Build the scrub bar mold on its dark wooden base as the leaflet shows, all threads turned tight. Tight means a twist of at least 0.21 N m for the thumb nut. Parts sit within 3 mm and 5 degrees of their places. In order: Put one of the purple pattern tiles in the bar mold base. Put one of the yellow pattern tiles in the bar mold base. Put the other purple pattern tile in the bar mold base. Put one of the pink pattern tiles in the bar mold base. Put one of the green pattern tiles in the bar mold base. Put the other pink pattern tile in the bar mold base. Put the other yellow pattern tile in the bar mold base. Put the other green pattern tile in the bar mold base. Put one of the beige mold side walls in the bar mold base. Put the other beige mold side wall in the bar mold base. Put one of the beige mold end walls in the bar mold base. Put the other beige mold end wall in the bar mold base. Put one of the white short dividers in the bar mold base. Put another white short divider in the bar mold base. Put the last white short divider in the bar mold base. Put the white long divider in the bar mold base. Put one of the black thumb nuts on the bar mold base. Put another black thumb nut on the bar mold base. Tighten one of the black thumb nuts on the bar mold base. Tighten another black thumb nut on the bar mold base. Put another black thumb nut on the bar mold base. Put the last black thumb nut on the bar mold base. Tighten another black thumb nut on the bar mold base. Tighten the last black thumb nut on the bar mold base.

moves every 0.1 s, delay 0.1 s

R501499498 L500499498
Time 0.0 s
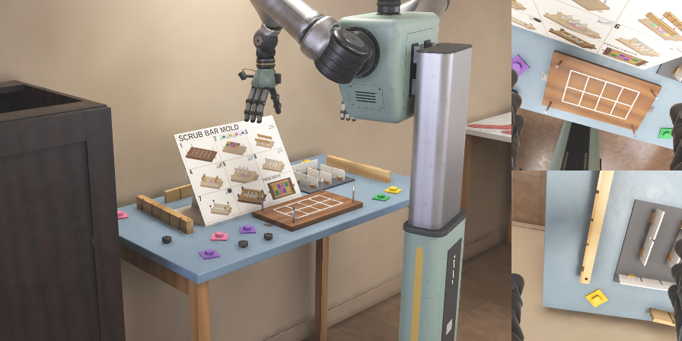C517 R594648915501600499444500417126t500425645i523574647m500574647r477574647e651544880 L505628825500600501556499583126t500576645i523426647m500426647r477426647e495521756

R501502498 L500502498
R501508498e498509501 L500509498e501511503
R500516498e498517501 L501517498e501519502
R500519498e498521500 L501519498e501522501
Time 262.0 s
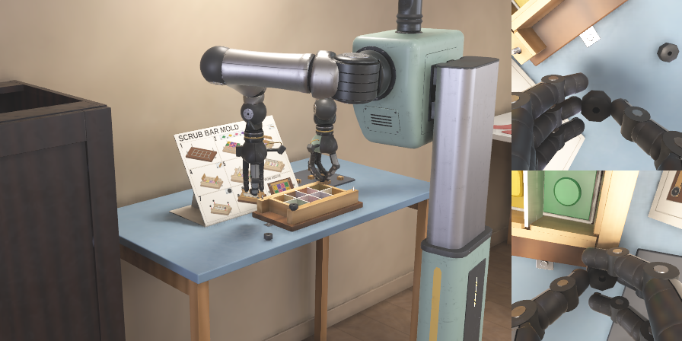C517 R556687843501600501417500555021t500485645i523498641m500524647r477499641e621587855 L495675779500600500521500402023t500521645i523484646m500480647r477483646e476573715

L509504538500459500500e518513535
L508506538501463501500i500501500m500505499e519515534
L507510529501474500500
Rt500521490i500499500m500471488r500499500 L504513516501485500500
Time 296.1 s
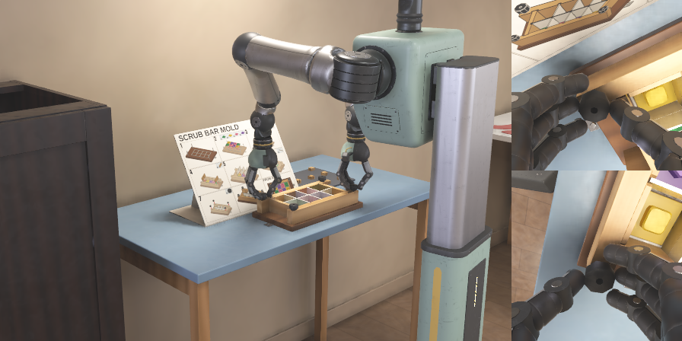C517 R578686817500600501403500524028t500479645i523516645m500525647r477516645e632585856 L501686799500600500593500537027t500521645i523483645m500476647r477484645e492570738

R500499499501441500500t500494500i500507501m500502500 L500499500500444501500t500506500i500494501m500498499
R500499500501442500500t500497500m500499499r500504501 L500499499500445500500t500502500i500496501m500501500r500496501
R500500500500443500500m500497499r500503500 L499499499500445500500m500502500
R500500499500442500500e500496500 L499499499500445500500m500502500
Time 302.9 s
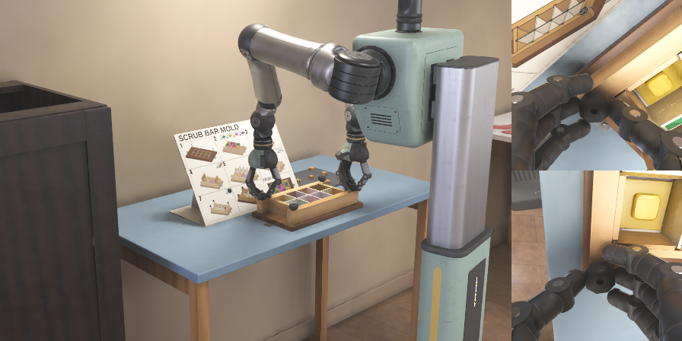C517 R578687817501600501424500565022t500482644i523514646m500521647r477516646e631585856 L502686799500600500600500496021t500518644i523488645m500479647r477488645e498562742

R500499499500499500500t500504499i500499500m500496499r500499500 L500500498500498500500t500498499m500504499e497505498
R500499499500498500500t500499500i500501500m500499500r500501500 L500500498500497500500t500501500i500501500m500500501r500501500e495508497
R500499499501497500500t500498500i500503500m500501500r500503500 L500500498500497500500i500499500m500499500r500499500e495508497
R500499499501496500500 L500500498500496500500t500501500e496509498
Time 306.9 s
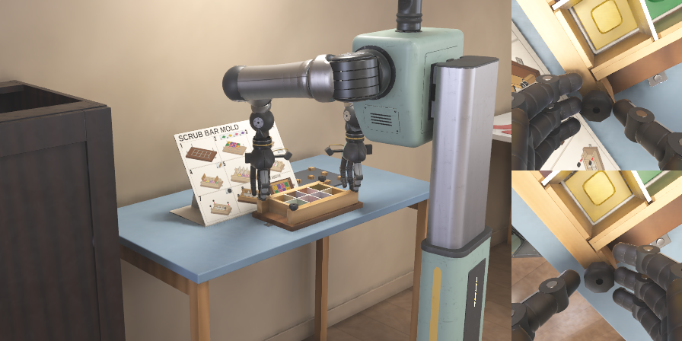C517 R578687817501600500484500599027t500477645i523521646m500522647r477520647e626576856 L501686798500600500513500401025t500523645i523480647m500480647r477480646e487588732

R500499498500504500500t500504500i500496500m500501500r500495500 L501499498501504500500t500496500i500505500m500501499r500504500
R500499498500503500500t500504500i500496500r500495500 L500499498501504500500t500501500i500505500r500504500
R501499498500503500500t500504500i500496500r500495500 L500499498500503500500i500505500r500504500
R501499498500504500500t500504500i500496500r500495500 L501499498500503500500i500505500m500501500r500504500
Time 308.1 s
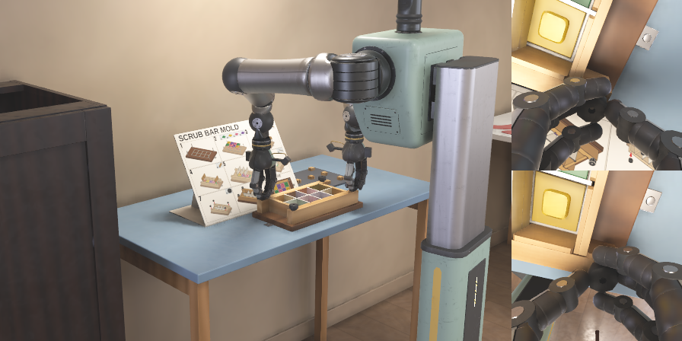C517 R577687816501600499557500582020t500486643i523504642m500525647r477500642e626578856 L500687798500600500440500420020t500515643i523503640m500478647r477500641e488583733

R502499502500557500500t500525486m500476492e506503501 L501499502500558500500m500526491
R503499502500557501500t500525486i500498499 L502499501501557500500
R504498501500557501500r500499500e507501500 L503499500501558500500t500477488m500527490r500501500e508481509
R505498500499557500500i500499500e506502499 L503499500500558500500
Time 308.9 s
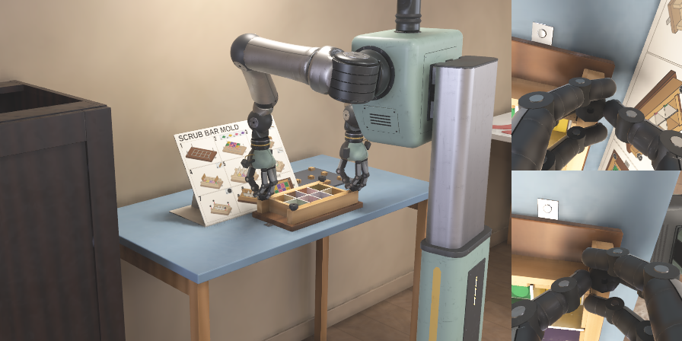C517 R577687818499600499574500433020t500487643i523498640m500525647r477494640e630580856 L500686800501600500430501571019t500514643i523506639m500477647r477504640e493568739

R505499496500557500500m500475492e503503500 L503499497501558500500e501503501
R504498495500557500500e503504500 L503499496501558500500e503501502
R503498494500556500500e501503500 L502499496501557500500e501503500
R503498494500557500500e500503500 L501499496501558500500e499504499
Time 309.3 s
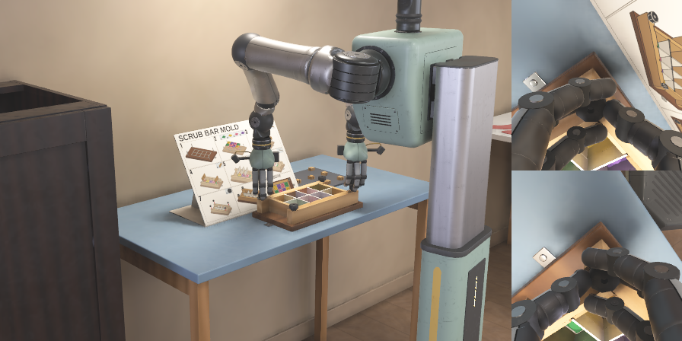C517 R578687819499600500499500400020t500487643i523497640m500525647r477494640e632582856 L501686800501600500508500600019t500514643i523506639m500477647r477504640e494568740

R502498493500556501500e499503500 L501499496501558500500e500504501
R500498493500556501500m500475491e498503500 L500499496501558500500e501501501
R499498493499557500500e496503500 L499499496501557500500i500501500m500528489e501500501
R498498494499557500500e495503500 L498499496501557499500e500500501
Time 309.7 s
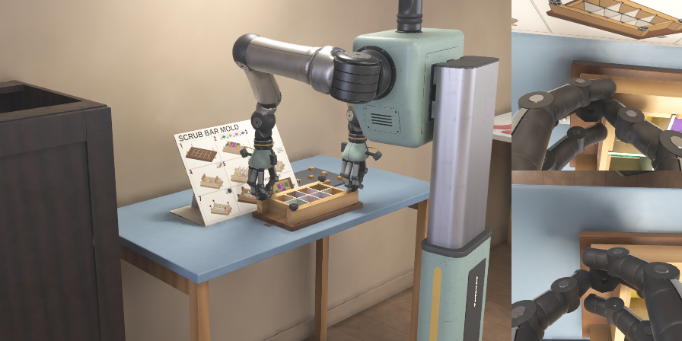C517 R579687818499600501418500443020t500487643i523497640m500525647r477494640e633584856 L502686799500600500587501550019t500514643i523506639m500477647r477504640e494568740

R498498494500557500500e495503500 L498499496501554499500
R497498495500556500500t500525487e496503500 L497499497501534499500
R496498496500552501500e496503499 L497499498500512500500
R496498497500534501500
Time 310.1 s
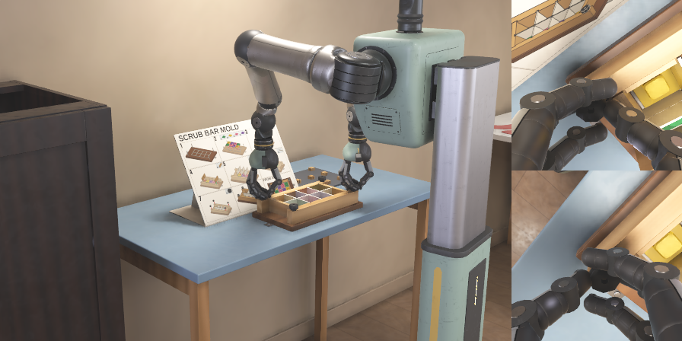C517 R579687817500600501402500520021t500487644i523497640m500526647r477494640e632585856 L502686799500600500600500500019t500514643i523507639m500477647r477504640e495566740

hold
Rt500524487
Rm500474491
Rt500517491m500481494 Lt500482492m500522493
Rt500506498m500493499 Lt500494498m500508498
Rt500499500m500501500 Lt500500499m500500501
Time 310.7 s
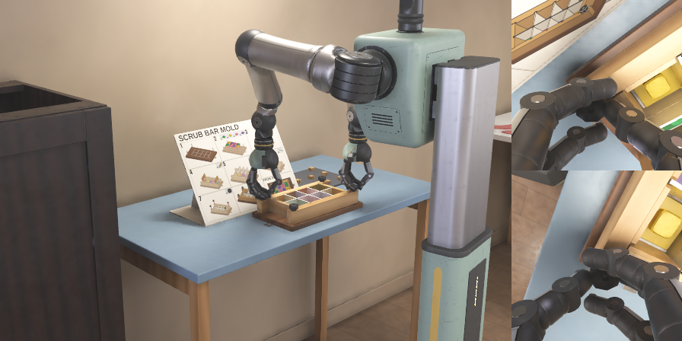C517 R580687817501600501405500532020t500487644i523497640m500526647r477494640e632585856 L502686799500600499600500500020t500515643i523507639m500477647r477504640e495566740

R495498497500500500500i500501500r500501500 Lt500500499i500499500m500499500r500499500
Rt500501499i500502500m500501500r500502500 Lt500500499i500498500m500499500r500498500
Rt500502499m500502500 Lm500499499
R498499498t500501499i500504501m500504500r500504501 Lt500501500i500496501m500496500r500496501
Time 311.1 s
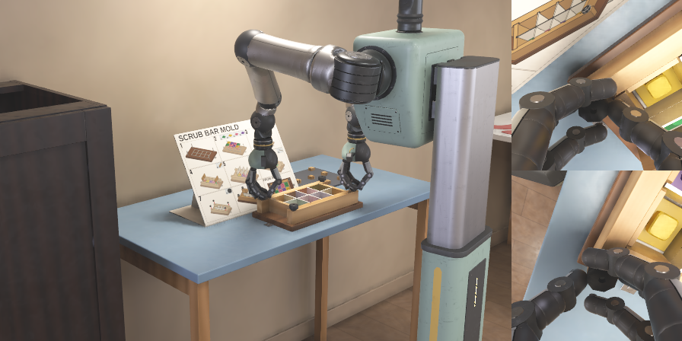C517 R579687817501600501405501532026t500483645i523498640m500526647r477495640e631585856 L502686799500600500600500500025t500519644i523506639m500476647r477503640e495566740

Rt500496499i500512503m500506500r500512503 Lt500506500i500488503m500494500r500488503
Rt500491499i500521505m500508500r500521505 Lt500511501i500479505m500493500r500479505
Rt500486500i500523505m500510500r500522505 Lt500512501i500478505m500496499r500479505
Rt500485500i500521503m500511499r500523504 Lt500506501i500482504m500500499r500484503
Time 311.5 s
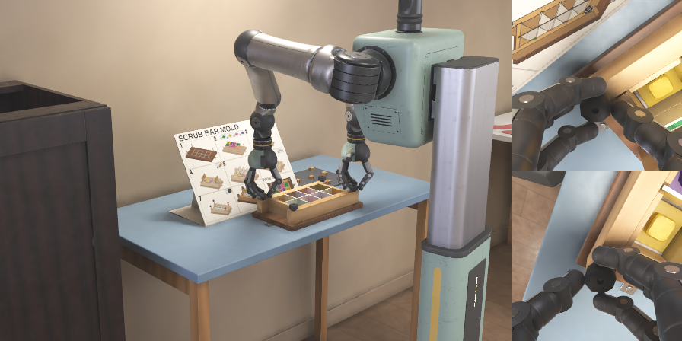C517 R578687817501600501405500532035t500479644i523509643m500532647r477506643e631585856 L501686799500600500600500500035t500523644i523495642m500471647r477492643e495566740

Rt500490500i500515501r500519502 Lt500501501i500489503m500502500r500491502
Ri500509501m500504500 Lt500498500i500494501m500503500
Rt500498500m500500501 Lt500497500i500497501m500503500
R500497499i500502500m500498500 Li500498500m500503500r500499500
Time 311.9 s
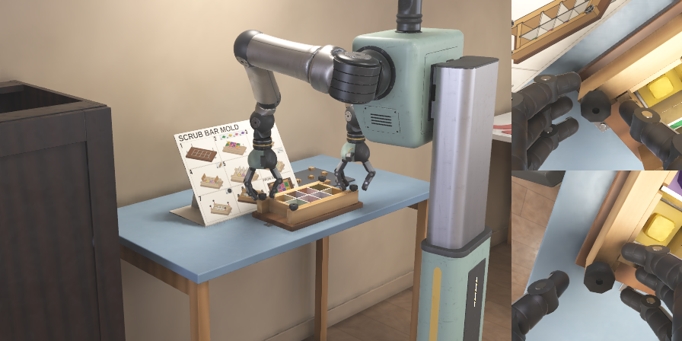C517 R578687817501600501405500532059t500466644i523531647m500542647r477531646e631585856 L501686799500600500600500501039t500528645i523477646m500472647r477476646e495566740

R500489499m500497500 Lm500503500r500499500
R501479499i500501500m500497500
R503467503m500497499r500501500e507477501
R506459509m500497499e514465500 Le501501501
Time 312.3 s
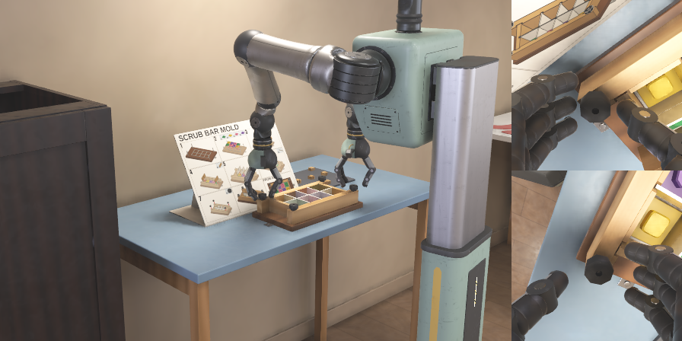C517 R579681817500600501405500532056t500465644i523532647m500539647r477532646e633580856 L501686799500600500600500501034t500527645i523475647m500475647r477476646e495566740

R512460522m500497500e532468498
R518467533499500500500m500497500e547482493
R522477540 L501499499
R522488541m500497500
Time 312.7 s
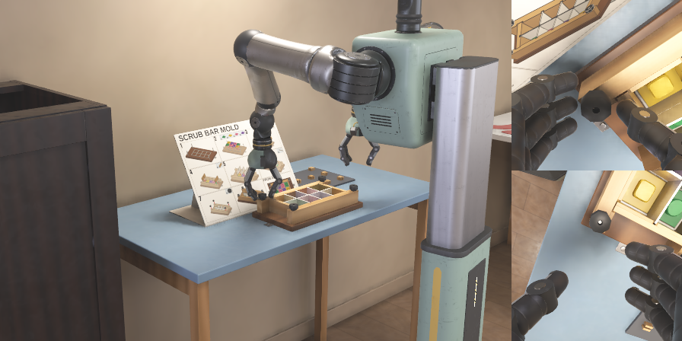C517 R583666826500600501405499532053t500465644i523533647m500536646r477533646e646571854 L501686799500600500600500501034t500527645i523475647m500475647r477475646e495566741

R517494534 L500500499501499500500
R511497522 L499499499501497500500
R505498510 L499499498500497500500
L500499498500493500500
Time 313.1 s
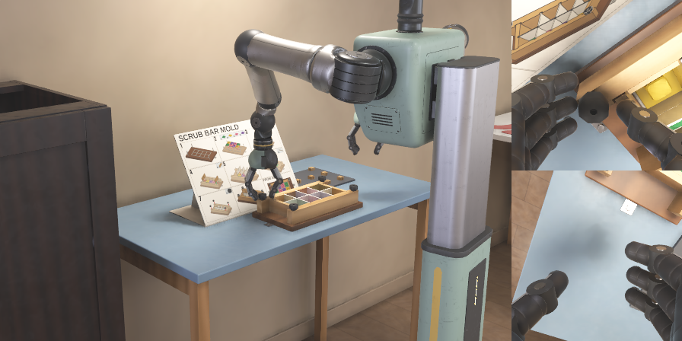C517 R591663841500600500405500532050t500465644i523533647m500534646r477533646e660573850 L502686799500600500600500502034t500527645i523475647m500475647r477475646e495566740

L501499499500474500500e493518495
L500499500500454500500
L499499499500444500500
L499499499500443501500
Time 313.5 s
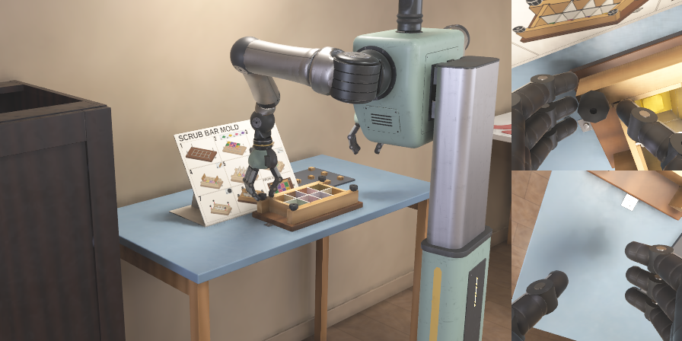C517 R591663842500600500405500532050t500465644i523533647m500534646r477533646e661573849 L501686799500600500587500549034t500527645i523475647m500475647r477475646e491573737

L500499499499442500500
L500499499500443500500
R501499499 L500499499500443500500
L499500499500447500500e499512498
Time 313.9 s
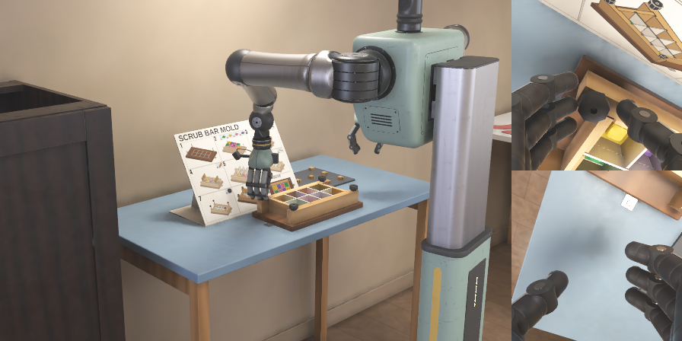C517 R591663842500600500405500532050t500465644i523533647m500534646r477533646e661573849 L501686799500600500530500595034t500527645i523475647m500475647r477475646e489579735

L500499499499467500500
L501499499500487501500
L501499499500498501500
hold
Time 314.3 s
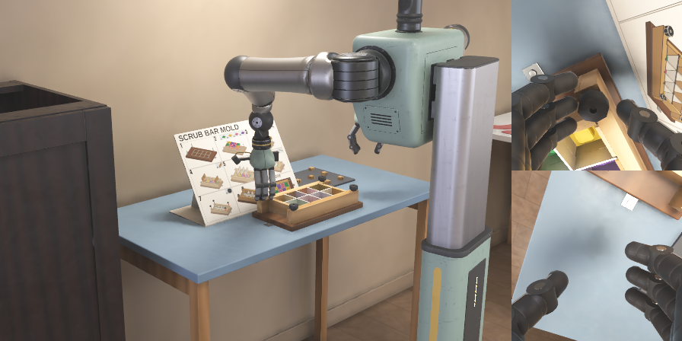C517 R591663842500600500405500532050t500465644i523533647m500534646r477533646e661573849 L501687799500600500479500598034t500527645i523475647m500475647r477475646e489582734

hold
R500499498 L500499498500502500500t500498500i500502500m500502500r500501500
L500499498500503500500t500495500i500505500m500505500r500505500
L500499499501503500500m500505500
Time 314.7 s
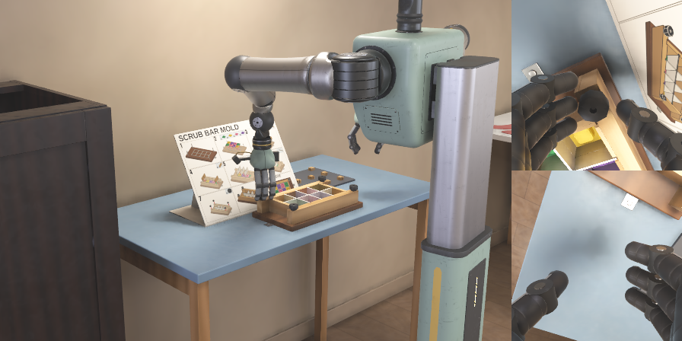C517 R591663842500600500405500532050t500465644i523533647m500534646r477533646e661573849 L501686799500600500481500598032t500526645i523476647m500476647r477476646e489582734

L501499499501504500500t500495500i500505500m500505500r500505500
L501499499500504500500t500495500i500505500m500500499r500505500
L500499499500503500500t500495500i500505500m500500499r500505500
L500499499500503500500t500495500i500505500r500505500
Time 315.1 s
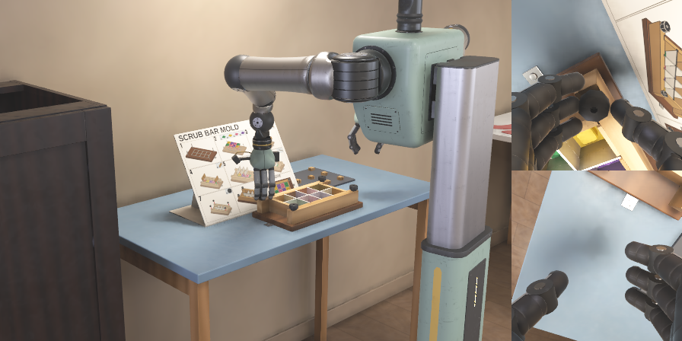C517 R591663842500600500405500532050t500465644i523533647m500534646r477533646e661573849 L501686799500600500485500599025t500521645i523481647m500478647r477481646e489581734

L500499498500504500500t500495500i500505500r500505500
L500500498500504500500t500501500i500505500r500505500
L500500498500503500500t500499500i500500499m500501500r500499500
L501499498500503500500t500488495i500505498m500507498r500504498
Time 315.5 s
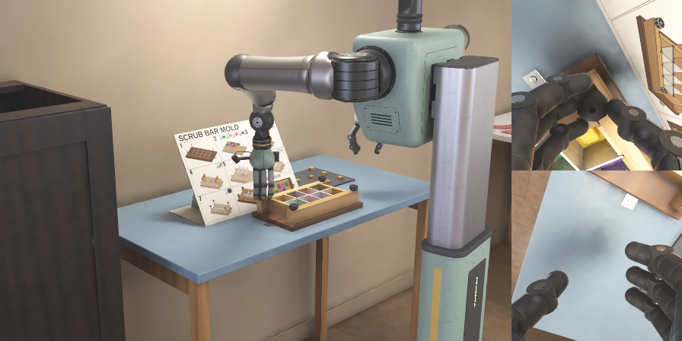C517 R592663842500600500405500532050t500465644i523533647m500534646r477533646e661573849 L501686799500600500491500600024t500518645i523488647m500476647r477488647e489581735

L501499498500507500500t500476488i500510495m500513496r500510495
L501500498500525499500t500469482i500514494m500517494r500515493
L501499497500545499500t500472484m500518494r500511495
L501499495501554500500m500521493r500506498
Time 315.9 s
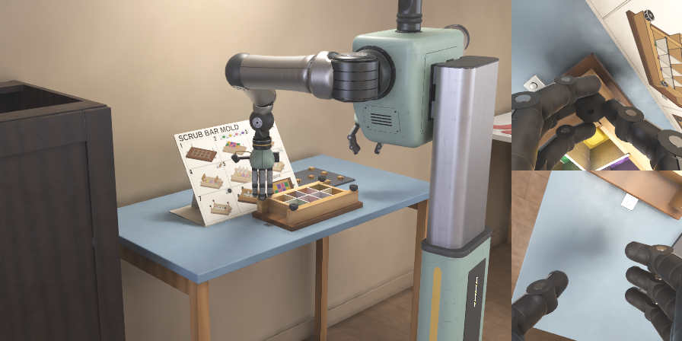C517 R591663842500600500405500532050t500465644i523533647m500534646r477533646e661573849 L501687800501600500517500599020t500512643i523498641m500475646r477498641e490578736

L500499494501557500500t500475486m500523493
L499498493501558500500i500501500
L498499494500553500500
L497499495500534500500m500524492
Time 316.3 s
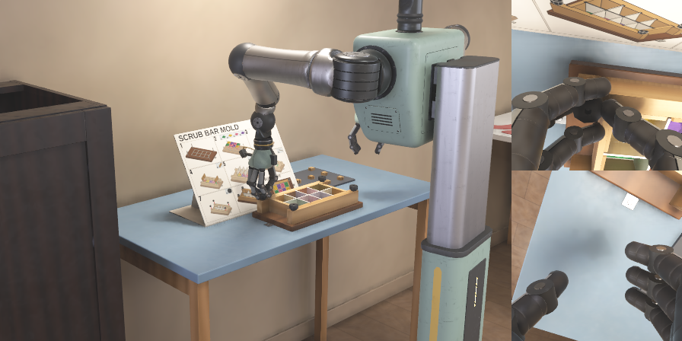C517 R592663842500600500405500532050t500465644i523533647m500534646r477533646e661573849 L502687800500600500584499554020t500512643i523502640m500474647r477502640e492572738

hold
L497499494500503500500
Lm500526491
Lt500482491m500520494
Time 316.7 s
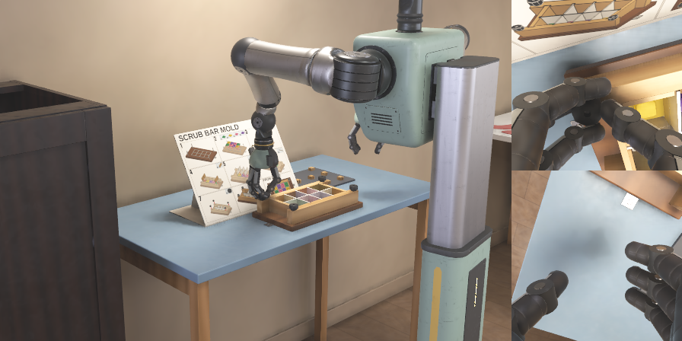C517 R592663842500600500405500532050t500465644i523533647m500534646r477533646e661573850 L502687800500600500593500536020t500511643i523502640m500474647r477502640e493571739

Lt500494497m500507499
Lt500501500m500499500
Li500499500r500499500
Lt500499499i500498500r500498500
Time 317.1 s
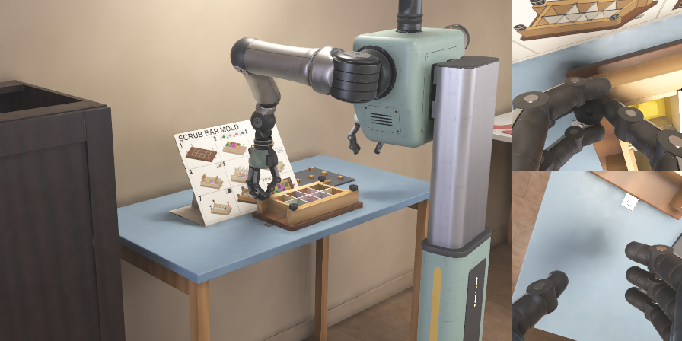C517 R591663842500600500405500532050t500465644i523533647m500534646r477533646e661573850 L502686800500600500593500536025t500516644i523502640m500473647r477502640e492571738

Lt500498499m500498500
Lt500499499i500496501m500496500r500496501
Lt500504499i500488503m500494500r500488503
Lt500510500i500479505m500491500r500479505
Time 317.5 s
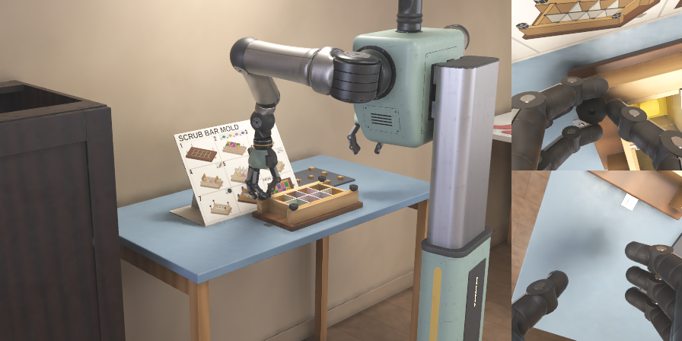C517 R591663842500600500405500532050t500465644i523533647m500534646r477533646e661573849 L502686799500600500593500536031t500518644i523497641m500470647r477497641e492571738

Lt500516500i500477505m500490500r500477505
Lt500518500i500478503m500489499r500478503
L500499499t500510501m500493500
Li500491501m500498500r500491501
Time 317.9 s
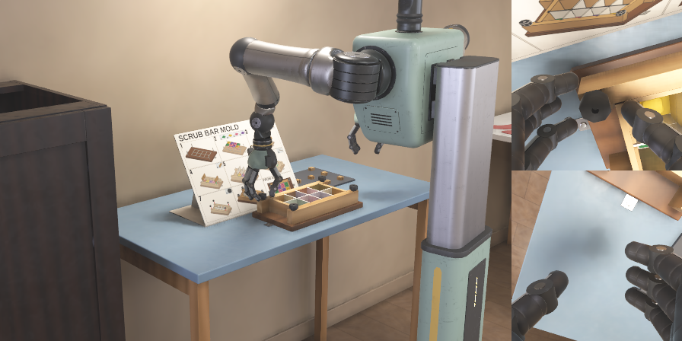C517 R591663842500600500405500532050t500465644i523533647m500534646r477533646e661573849 L501687799500600500593500536056t500533644i523473646m500459647r477473646e492571738

Lm500501500
L500497498t500499500m500502500
L500487498m500503500
L499477494m500503500
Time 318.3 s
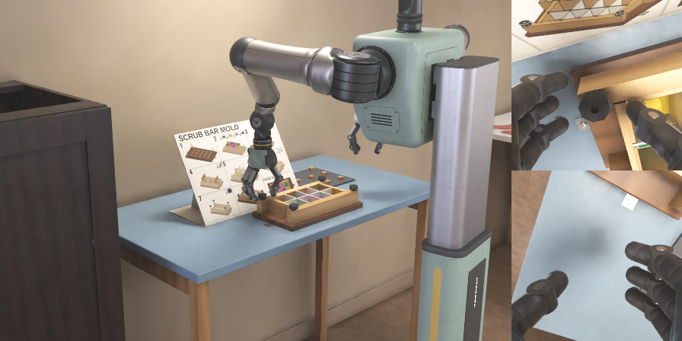C517 R591663842500600500405500532050t500465644i523533647m500534646r477533646e661573849 L501684799500600500593500536058t500535645i523467647m500459647r477467647e492569738

L494474479m500503500
L488477461m500503500
L483483448m500503500
L482491442m500503500
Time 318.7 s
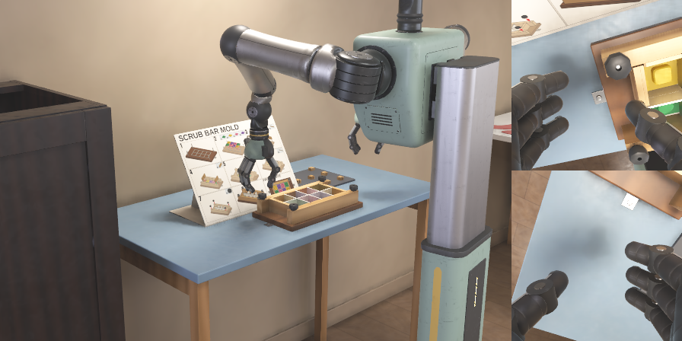C517 R592663842500600500405500532050t500465644i523533647m500534646r477533646e661573849 L497675785500600500593500536054t500535645i523467647m500463647r477467647e483560725

L482497440500500500500m500503500
L482498440m500503500
L482499441e480503445
L481499441e481514438
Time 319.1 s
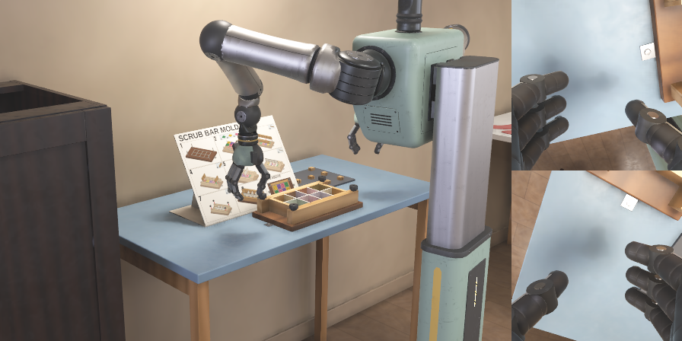C517 R591663842500600500405500532050t500465644i523533647m500534646r477533646e661573849 L489674763500600501593500536051t500535645i523467647m500466647r477467647e475557708

L481500439e486512436
L481500440e492513435
L482500441e497516433
L484500444e502517435
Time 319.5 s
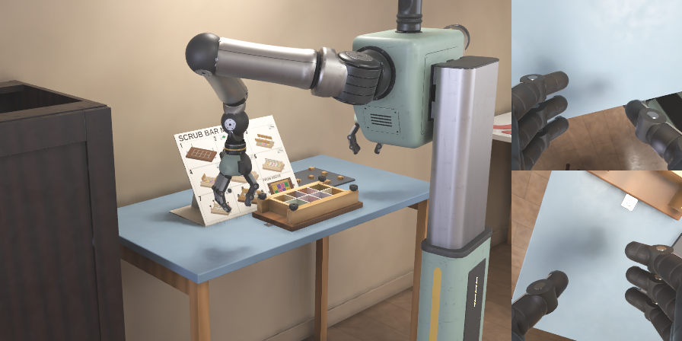C517 R591663842500600500405500532050t500465644i523533647m500534646r477533646e661573849 L481674737500600500593500536051t500535645i523467647m500466647r477467647e468562680

L487499456
L491500470
L496500485
hold
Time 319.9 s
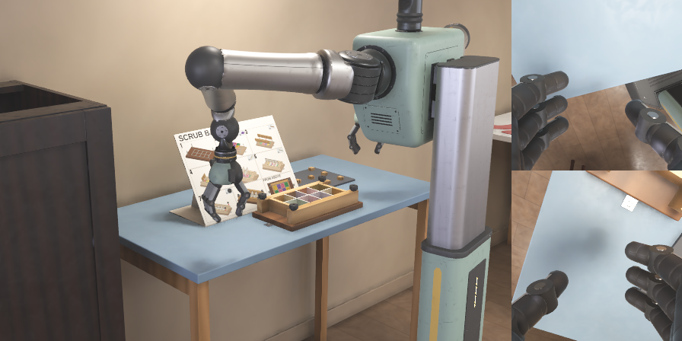C517 R591663841500600500405500532050t500465644i523533647m500534646r477533646e661573849 L475675720500600500593500536051t500535645i523467647m500466647r477467647e470567656

hold
hold
hold
hold
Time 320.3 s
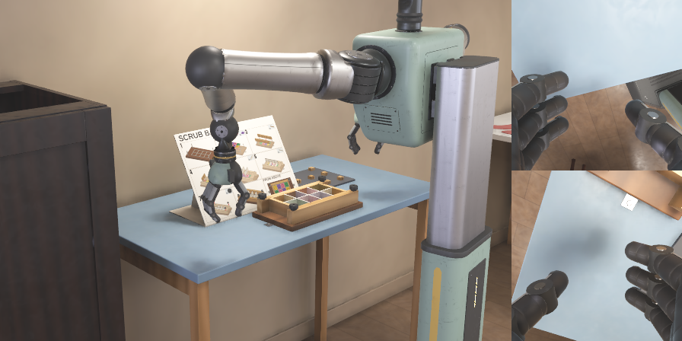C517 R591663842500600500405500532050t500465644i523533647m500534646r477533646e661573849 L475674720500600500593500536051t500535645i523467647m500466647r477467647e470567657

hold
hold
hold
hold
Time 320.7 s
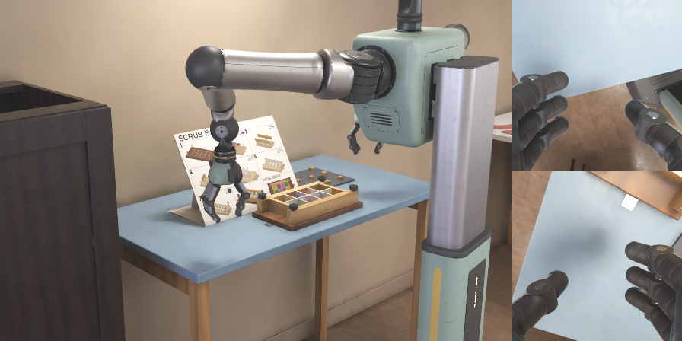C517 R591663842500600500405500532050t500465644i523533647m500534646r477533646e661573849 L475674720500600500593500536051t500535645i523467647m500466647r477467647e470567657

hold
hold
hold
hold
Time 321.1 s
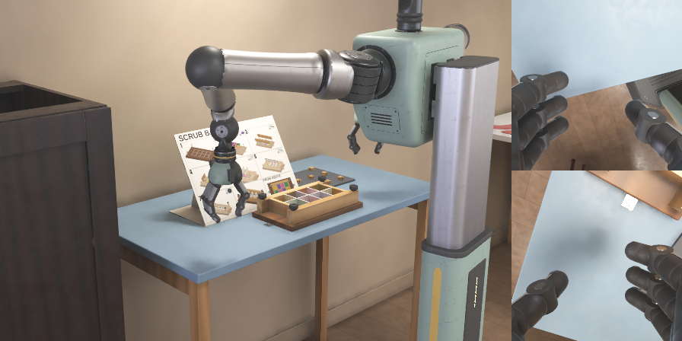C517 R591663842500600500405500532050t500465644i523533647m500534646r477533646e661573849 L475674720500600500593500536051t500535645i523467647m500466647r477467647e470567657

done
